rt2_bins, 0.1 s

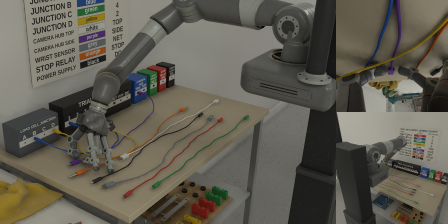R 597 412 8, 2 50 -86, -99 15 6, 27, tips 0 -26 158, 30 125 156, 0 24 160, -30 123 159. Base. Camera -388 1323 761, 52 -76 -40, -82 -58 3

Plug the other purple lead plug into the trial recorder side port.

0 128 128 128 128 128 128 208 128 128 128 128 128 128 128 128 128 128 128 128 128 128 128
